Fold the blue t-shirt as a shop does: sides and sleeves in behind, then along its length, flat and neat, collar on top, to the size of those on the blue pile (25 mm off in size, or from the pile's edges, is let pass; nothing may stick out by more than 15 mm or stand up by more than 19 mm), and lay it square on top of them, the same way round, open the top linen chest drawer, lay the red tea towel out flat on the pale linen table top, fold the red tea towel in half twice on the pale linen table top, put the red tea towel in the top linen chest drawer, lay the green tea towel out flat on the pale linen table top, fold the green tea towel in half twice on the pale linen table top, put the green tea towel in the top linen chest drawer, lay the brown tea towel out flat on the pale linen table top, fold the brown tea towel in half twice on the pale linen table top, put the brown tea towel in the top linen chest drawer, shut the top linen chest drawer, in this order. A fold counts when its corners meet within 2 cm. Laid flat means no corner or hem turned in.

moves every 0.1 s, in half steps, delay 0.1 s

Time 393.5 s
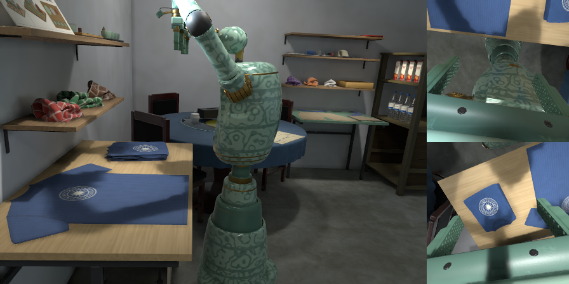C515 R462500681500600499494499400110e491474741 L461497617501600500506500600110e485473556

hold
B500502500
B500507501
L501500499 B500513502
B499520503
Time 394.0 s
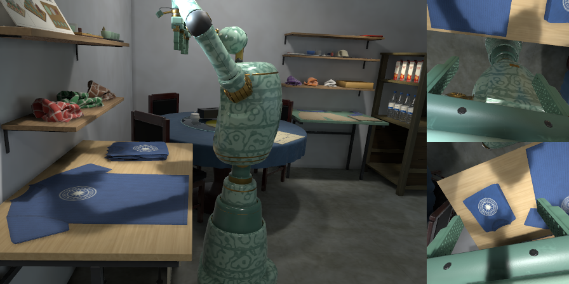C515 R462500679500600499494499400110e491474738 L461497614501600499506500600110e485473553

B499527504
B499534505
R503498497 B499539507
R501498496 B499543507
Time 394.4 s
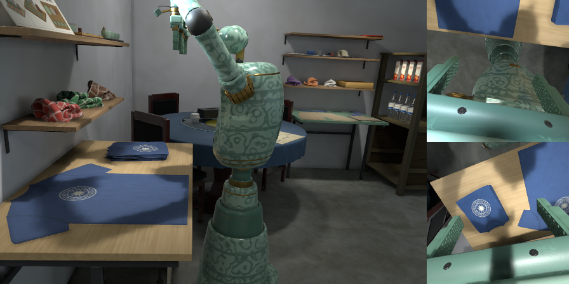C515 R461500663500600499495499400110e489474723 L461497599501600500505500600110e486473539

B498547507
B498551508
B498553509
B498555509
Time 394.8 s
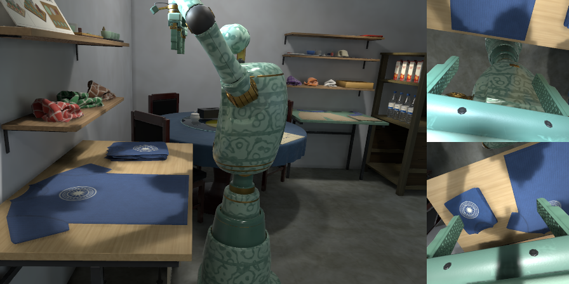C515 R460500640500600499498499400110e487474701 L462497576501600500502500600110e488473517

B498557508
B499556508
B499554509
B498552509
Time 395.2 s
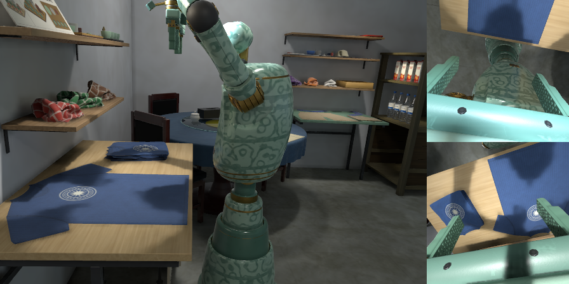C515 R459500614500600499500499400110e485474676 L463497550501600500500500600110e491473492

B498550508
L503498500 B499546507
B499541506
B499536505
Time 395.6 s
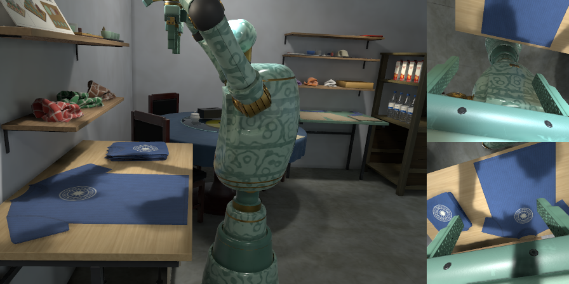C515 R460500592500600499502499400110e484474655 L464497528501600500498500600110e494473471

B499531505
B499524504
B499518503
B500510502
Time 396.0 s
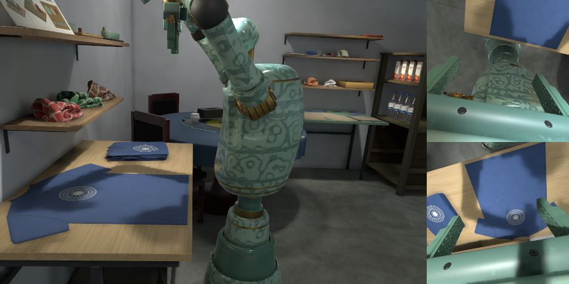C515 R460500580500600499504499400110e484474643 L466497516501600500496500600110e495473459

hold
hold
hold
hold
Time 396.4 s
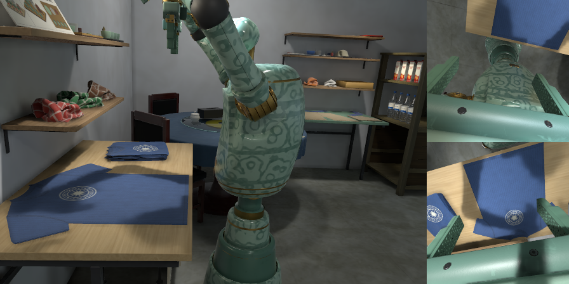C515 R460500580500600499504499400110e483474642 L465497516501600500496500600110e496473458

hold
hold
hold
hold
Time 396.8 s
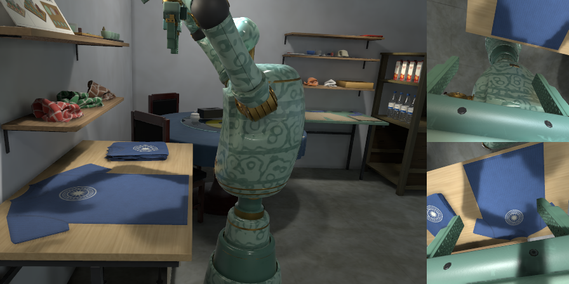C515 R460500580500600499504499400110e483474642 L465497516501600500496500600110e496473458

hold
hold
hold
L501500501
L500502506504502498500
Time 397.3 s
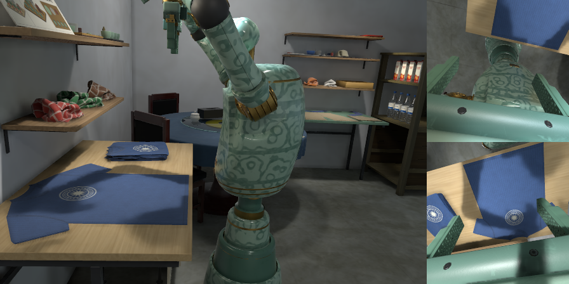C515 R460500580500600499504499400110e483474642 L466497516501600500496500600110e496473458

L502506510507504498500
L502508513508504497500e494508494
L502510518513506495500e493508493
L505510524517506494500e490514490
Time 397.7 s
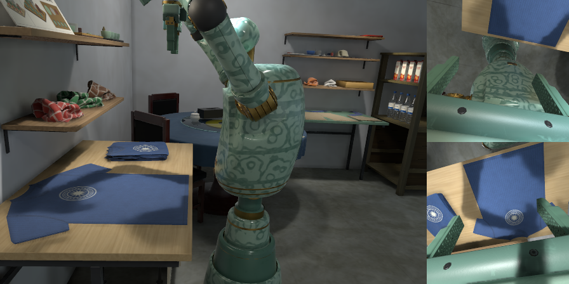C515 R460500580500600499504499400110e483474642 L466499518503600505499495600110e494475457

L508512530522508491500e484520488
L508512535527508489500e483524486
L512508542532506486500e480526486
L518502548535504484500e480530484
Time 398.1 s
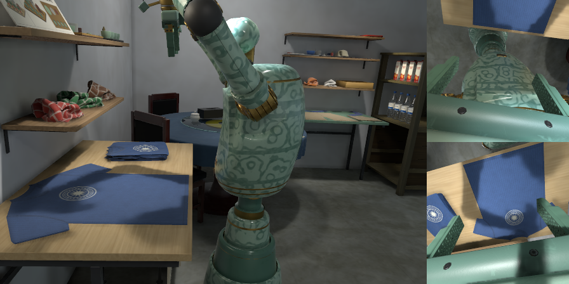C515 R460500580500600499504499400110e483474642 L467501525510597521503478598110e490480455

L521494553540502478500e478534482
L526486557545498473500e478536482
L530476559550496468500e480542478
L534460557553492462500e480546475
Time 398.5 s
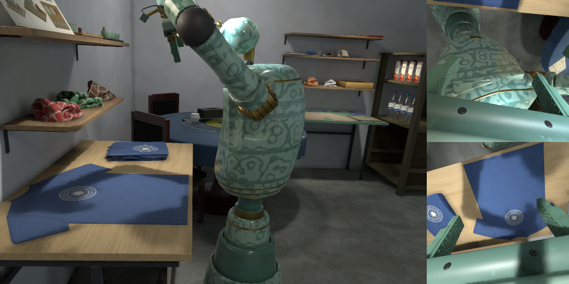C515 R460500580500600499504499400110e483474642 L472500537525584549497450587110e486487451

L533442553555488453500e481546476
L528426546555484445500
L518412536556482435500
L503396523555480425500
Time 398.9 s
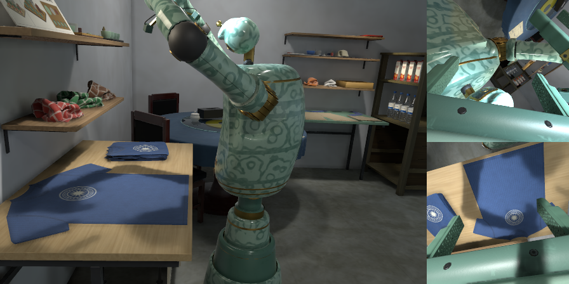C515 R460500580500600499504499400110e483474642 L478487548542546578468427560110e482497447

L485388505553478415500
L463386490550478407500
L438394472547478401500
L415410458544480393500
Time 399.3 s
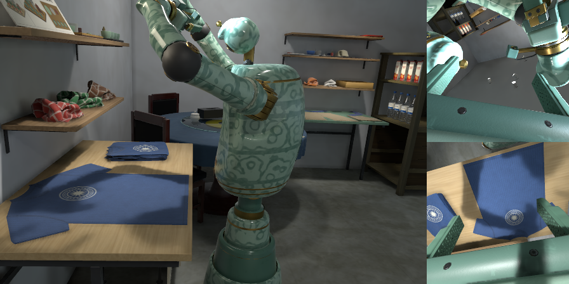C515 R460500580500600499504499400110e483474642 L473464548538488592419448526110e480508442

L394434446539484386500
L373464440535486382500
L360500439531486380500
L356540440525486381500
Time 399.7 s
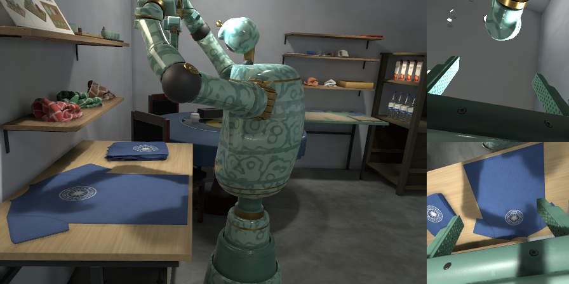C515 R460500580500600499504499400110e483474642 L449453537496448585403522509110e482520436

L357578447520484383500
L362616451514482386500e512548484
L376650457507478391500e511542488
L394676460499476394500e511536488
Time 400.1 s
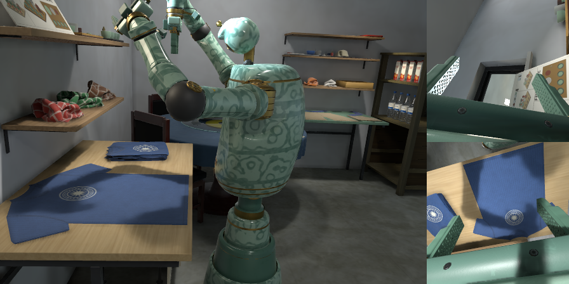C515 R460500580500600499504499400110e483474642 L420472526446462575450586508110e485529433

L415692456493474400500e511528491
L442702453486474407500e511524491
L469702451482474411500e511516494
L493702446477474414500e508514494
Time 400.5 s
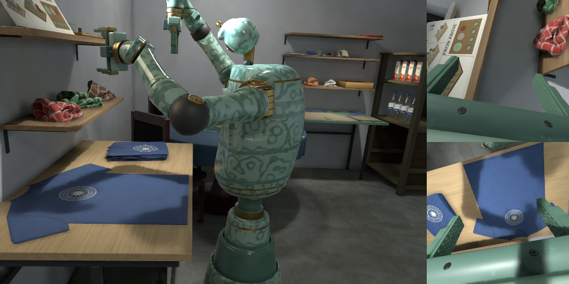C515 R460500580500600499504499400110e483474642 L404513516423515563519598499110e488535431

L515684443474476423500e507512496
L534672441473478427500e507514496
L548654438473482433500e508514497
L558636439473484438500e506514497
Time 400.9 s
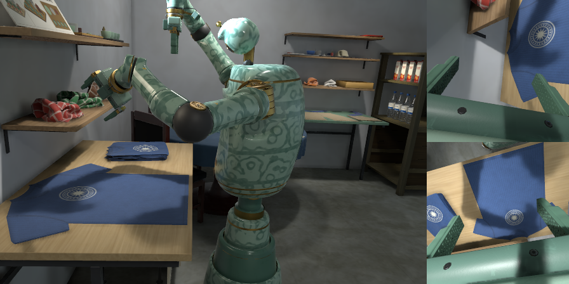C515 R460500580500600499504499400110e483474642 L409551504437565543569572492110e490539429

L564618442473486444500e504510498
L565600443472490448500e504510498
L565580446473492455500e504506498
L564568450476494461500e504506498
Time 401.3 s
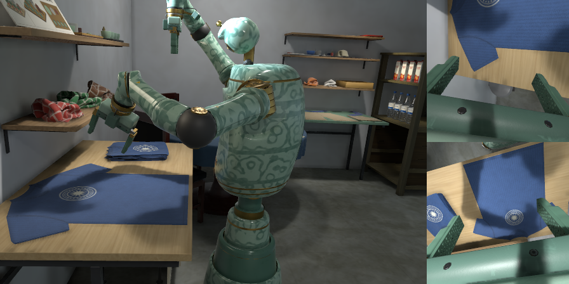C515 R460500580500600499504499400110e483474642 L422575492465591524592538489110e492541429

L558556453478496465500e506508497
L551544458479498469500e501504499
L544534465482498475500e500504500
L537528469484498479500e499504501
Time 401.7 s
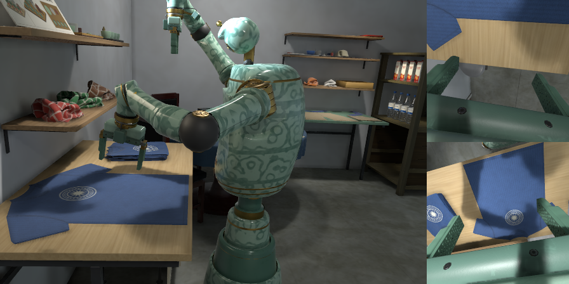C515 R460500580500600499504499400110e483475642 L434587482488599509598514488110e493542428

L529520475488500483500e503506500
L522514482493500487500
L517508488494500492500
L508504494
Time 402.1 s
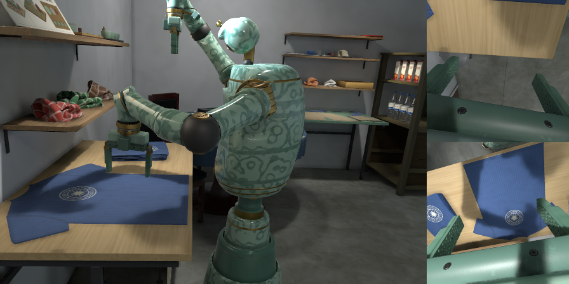C515 R460500580500600499504499400110e483474642 L440591477499600501599502488110e493543428

hold
L500498500499500499500
hold
hold
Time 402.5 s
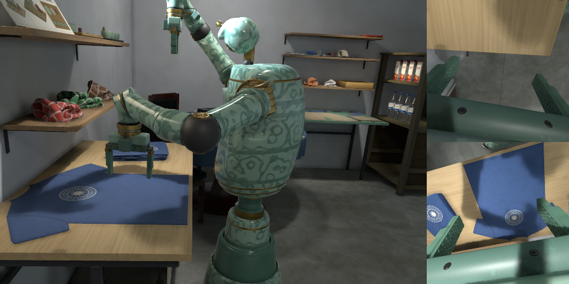C515 R460500580500600499504499400110e483474642 L441591477500600500599500487110e493543428

hold
R500500500
R497504497
R493510493499500499500
R490516488496502499500e491508497
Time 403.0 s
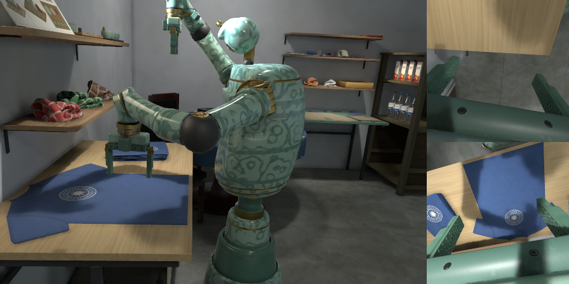C515 R459501579500600499504499400110e482475642 L441591477500600500599500488110e493543428

R487522482496502499500e490508496
R484526479494502497500e486510495 L501500499
R482532475493504496500e480514495
R481540468490504496500e477518495
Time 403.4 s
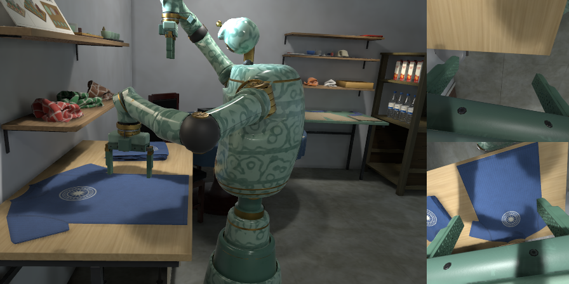C515 R456507575502600495502495400110e479477641 L441591477500600500599500488110e493543428

R479544461487506496500e474520492
R480548457484508493500e472524492
R483552451481510491500e470528491
R486558442481512488500e469532490
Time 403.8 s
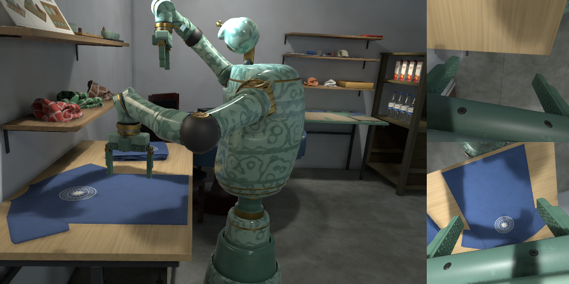C515 R451517565507598484495484401110e474482639 L441591477500600500599500488110e493543428

R490560435478514485500e467534488
R493560429474518481500e467538491
R499560425471522478500e466542492
R505562419470526474500e466546490
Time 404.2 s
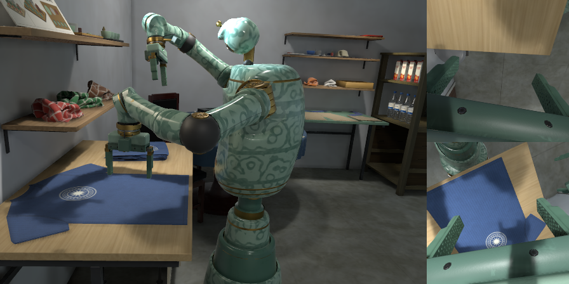C515 R450530551517593466480470407110e467490636 L441591477500600500599500488110e493543428

R509560415468532467500e464552488
R512556412468536461500e467554488
R512550409468540456500e467560485
R513546411469544451500e468564484
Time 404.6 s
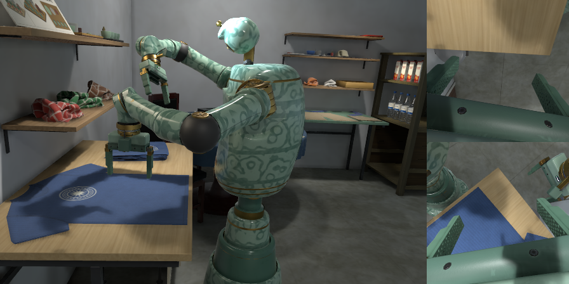C515 R452543532528576442448461424110e460501632 L441591477500600500599500488110e493543428

R512542412470550444500e471568487
R508538416471554437500e474572489
R502540419474558431500e477574486
R494540428477560428500e481576485
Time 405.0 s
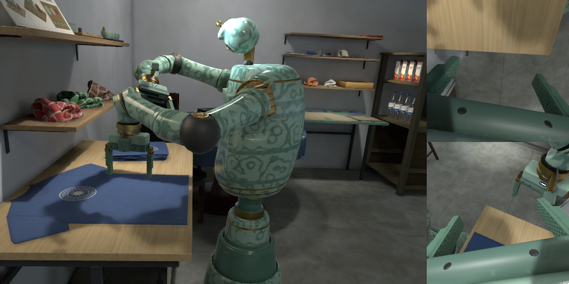C515 R453552514529549418411482457110e454515629 L441591477500600500599500488110e493543428

R487546438478562424500e486582489
R480552448481564421500
R475560457485566417500
R469566468488570411500
